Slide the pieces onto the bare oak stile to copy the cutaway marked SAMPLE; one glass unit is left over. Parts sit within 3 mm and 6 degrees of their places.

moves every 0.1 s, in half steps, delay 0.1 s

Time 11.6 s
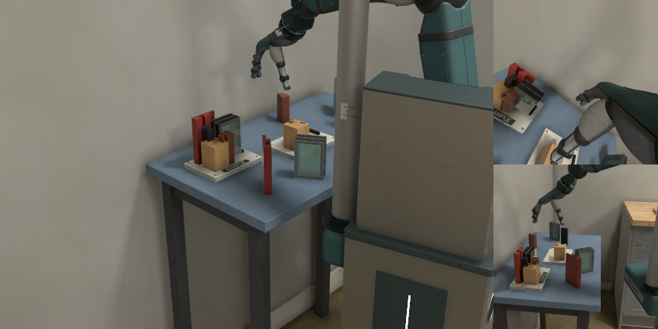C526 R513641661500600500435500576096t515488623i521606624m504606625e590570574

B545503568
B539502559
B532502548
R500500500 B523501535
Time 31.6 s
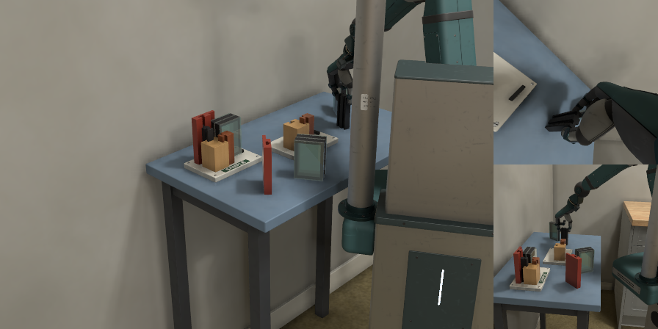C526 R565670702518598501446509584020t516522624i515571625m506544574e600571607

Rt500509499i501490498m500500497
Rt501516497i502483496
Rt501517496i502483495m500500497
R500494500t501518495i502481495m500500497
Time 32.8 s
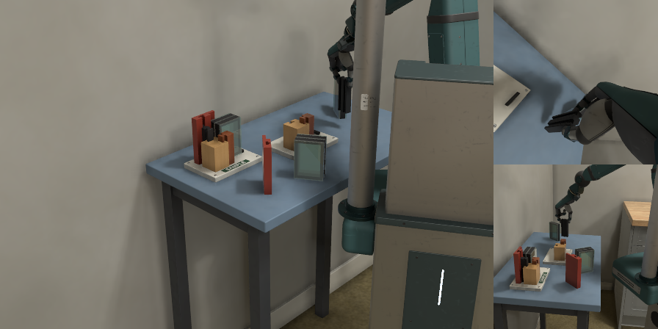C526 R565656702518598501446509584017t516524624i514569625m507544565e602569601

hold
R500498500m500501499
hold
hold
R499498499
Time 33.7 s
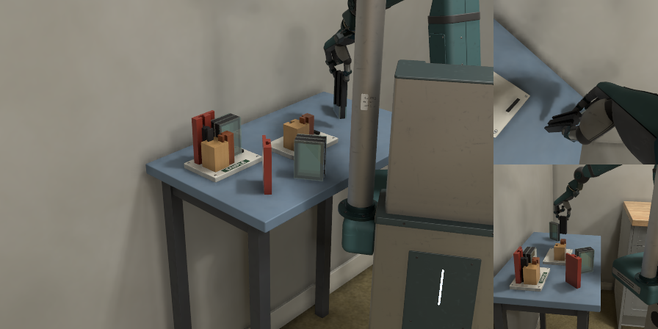C526 R561652700516599502445507583017t516525624i514569625m507545563e602569599

R410464428507486513500
R412472418505486514500
R417482411507486516500
R423490405505486517500
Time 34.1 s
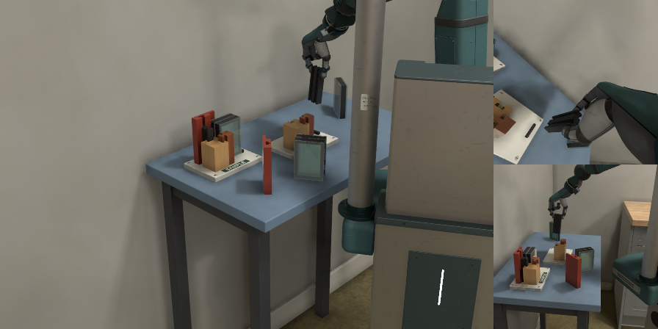C526 R544645687507599508437498578017t516525624i514569625m507545563e605568590

R438500413505486514500
R456510429505488511500
R473516451503492509500
R487516471501496504500t500517496
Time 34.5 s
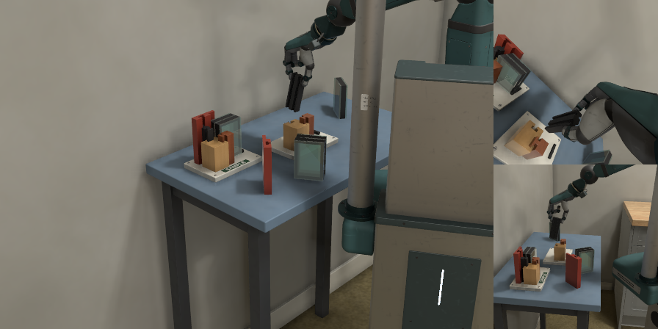C526 R531645670496599513430488571017t516525624i514569625m507545563e610568582

R493510487
hold
R497500497
R499500499
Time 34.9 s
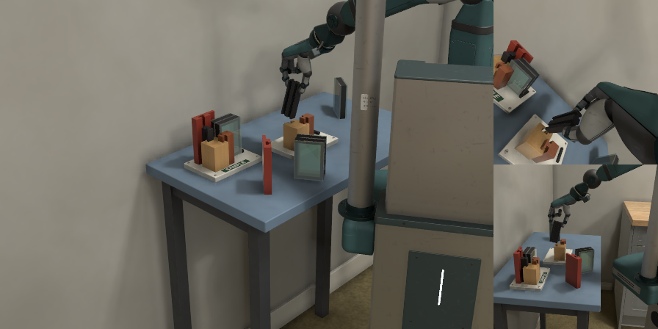C526 R530647667494599513429487569018t515524624i514569625m507545563e611568581

R500500500500500500500
R500500500
hold
R499504499499502501500
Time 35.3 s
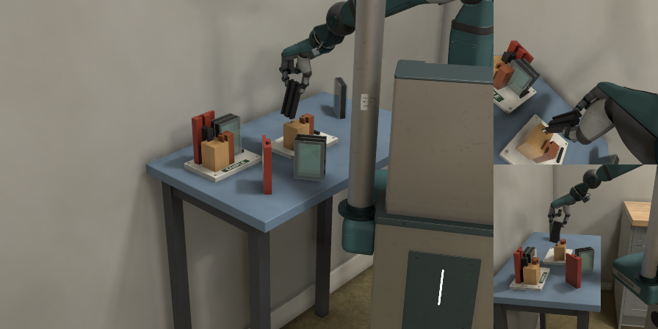C526 R530647667494599513429487569018t515524624i514569625m507545563e611568581

R499508499497504503500
R500508500
R500508500
R500508500
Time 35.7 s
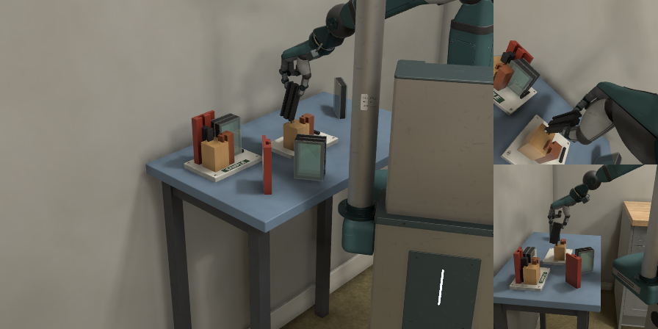C526 R529649666493599512430487571018t515524624i514569625m507545563e611568582

R500506500
R503504503
R507502504
R508502506501502499500
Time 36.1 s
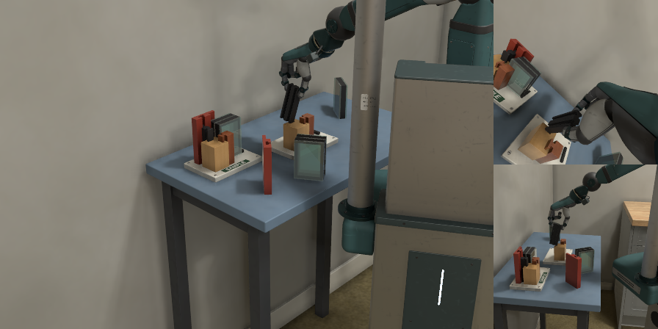C526 R529650667493599512430487571018t514524624i514569625m507545563e611568582

R510502507
R510502505
R506502500
R500502497
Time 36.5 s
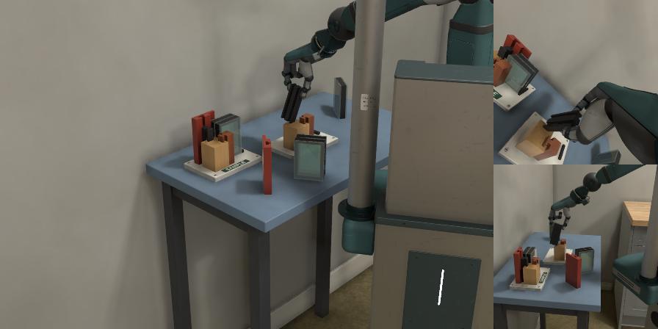C526 R531650668494599513431487571018t514524624i514569625m507545563e611568582

R496504496
R496504496
R497502497500500500500
hold
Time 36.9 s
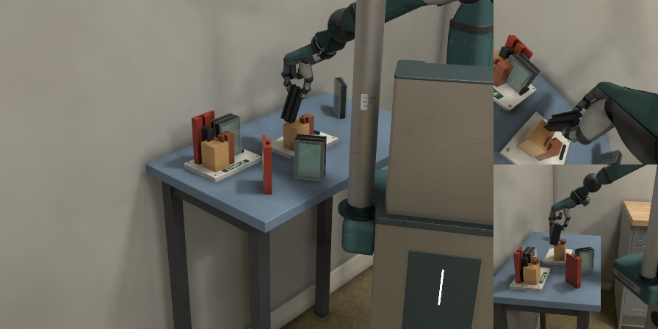C526 R531651667493599513431486571018t514524624i514569625m507545563e611568582

hold
R496502501496500496500
R490502504489498491500
R483504505485498487500
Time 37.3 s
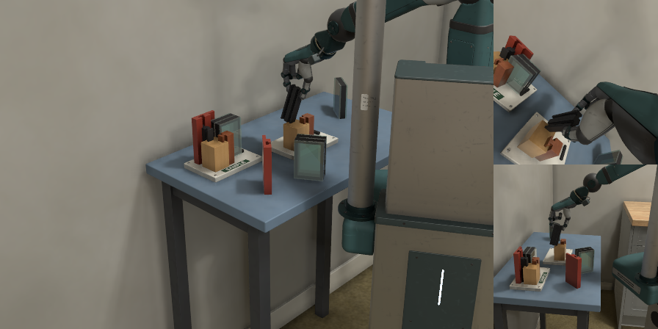C526 R530651667494599512431487571018t514524624i514569625m507545563e610568582

R480504508485498487500
R481502506485498487500
R483500505486500488500
R486500502489500491500
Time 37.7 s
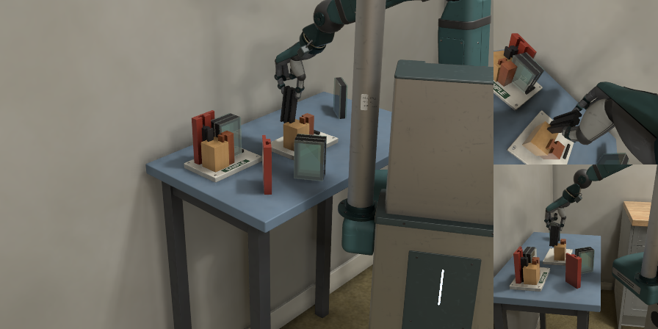C526 R527652668504600501429502570018t514524624i514569625m507545563e604568589

R490502501493500496500
R494508500
R499514499499500499500
R500524500
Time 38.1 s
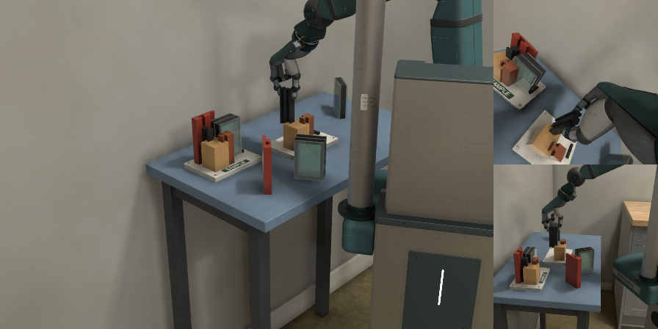C526 R525652668508600495429509570018t514524624i514569625m507545563e601568592

R500532500
R500534500
R501534499
R501536499
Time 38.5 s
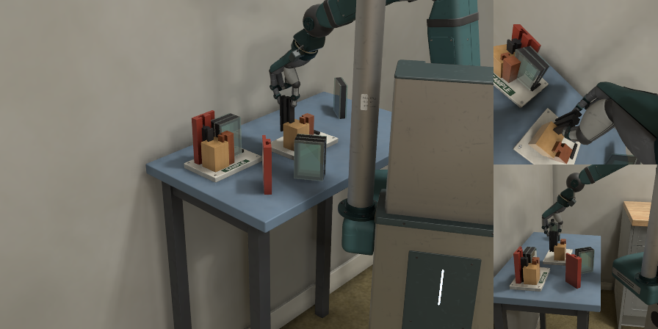C526 R525659668509600495429510570018t514524624i514569625m507545563e599569594

R499534499
R499526499
R500516500t502518495
R500510500
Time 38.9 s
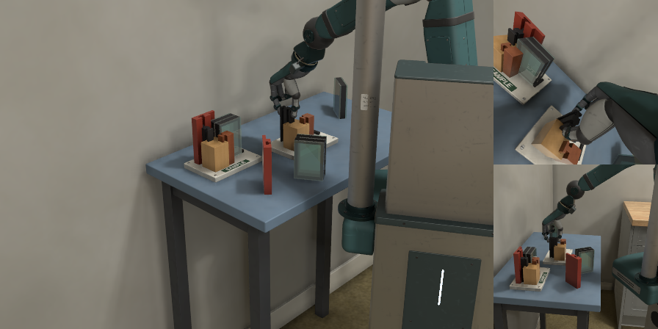C526 R525666668508600495429510570018t514524624i514569625m507545563e597569597

hold
hold
R500500500
hold
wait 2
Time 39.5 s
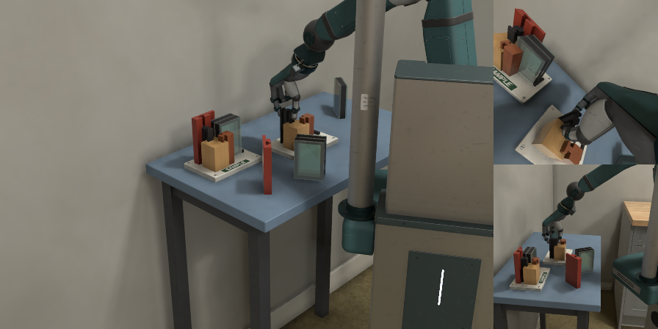C526 R525666668508600495429509570018t514524624i515568625m507545563e597569597

R500500500
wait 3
Rt501513497i502487497
Rt501504499i501496499
Rt500499500i500501500
Rt500497500i500503500
Rt500495500i500506500m500500501
Rt500492500i500509500m500499505
Rt501494500i501507500m500500506
Rt501497500i501503500m500500506
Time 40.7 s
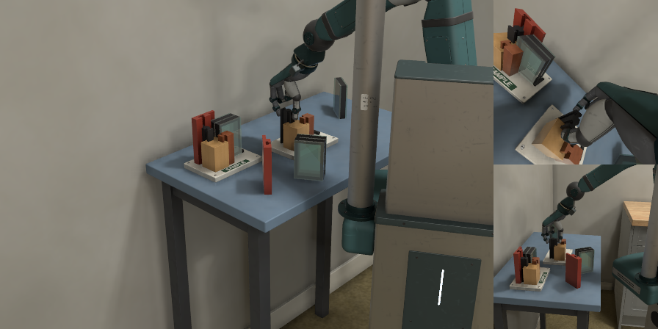C526 R525666668509600495429510570029t514517624i515577625m507544566e597569597

Rm500500506
Rm500499505
R500498500
R500496500m500500502
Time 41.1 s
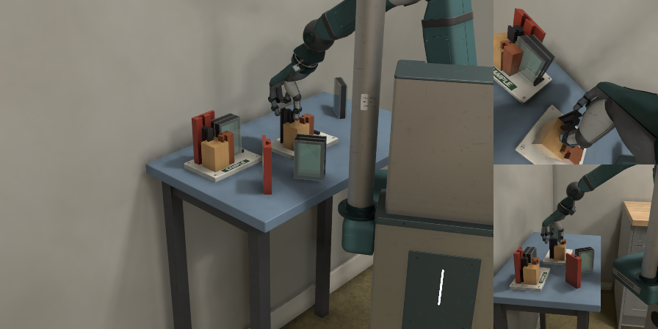C526 R525666668509600495429510570031t515515624i515578625m507544572e597569597

R500488497
R500470497
R500456500
R500456500
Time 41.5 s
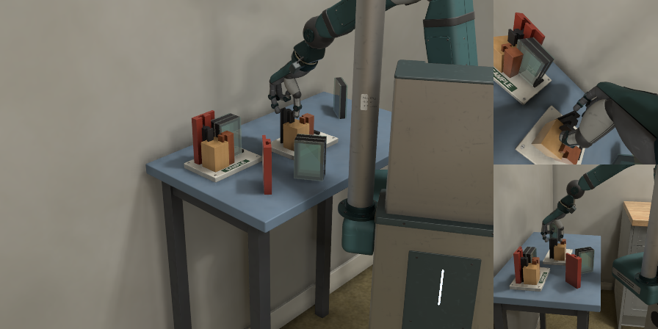C526 R525662668508600495429509570031t515515624i515578625m507544574e599569595

R500464500
R500472500
R500482500
R500492500
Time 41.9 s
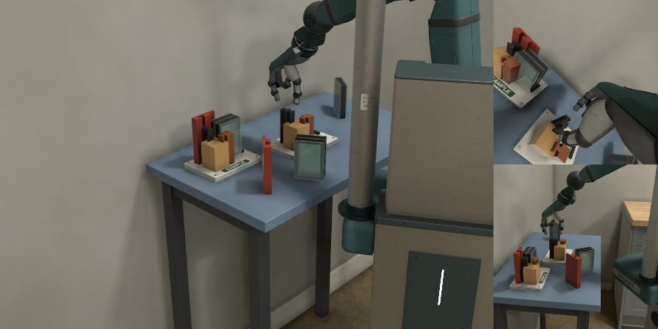C526 R525655668508600495429509570031t515515624i515578625m507544574e600568593

hold
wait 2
Rt500497501i500505501m499500506
Rt500488501i503512501m498504523
Rt500479500i505521500m498527544
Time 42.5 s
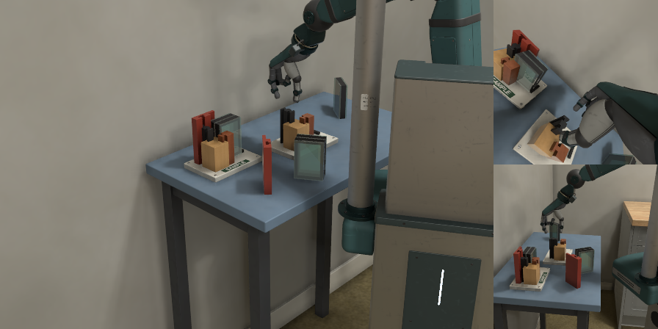C526 R525654668508600495429510570032t515515624i515579626m506544575e600568593

Rt500478499i504522498m500551545
Rt500483498i504512499m502558528
Rt500491498i504508498m501536509
Rm501519499
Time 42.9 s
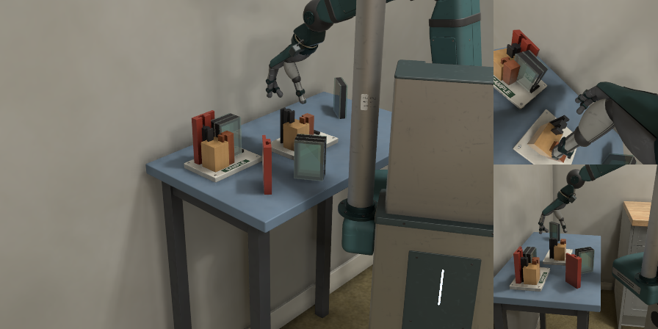C526 R525654668508600495429510570089t515491624i520603625m506587626e600568593

Rm500507499
hold
R499498493500498500500t500512501i500492500m500491500
R492492471501490499500t500516501i500489500m500488500
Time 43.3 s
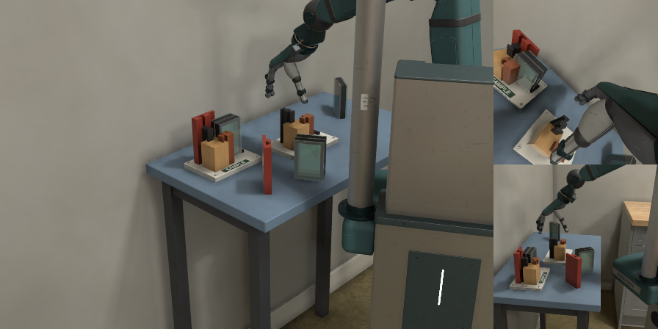C526 R525654668508600495429510570096t515488623i523603625m506606625e600568593

R484486441502482496500t500515501i500489500m500488500
R473482410500470494500t500512500i501490500m500488500
R466482387502462493500t500513500i501488500m500488500
R462482377502458493500t500514500i500488500m500488500
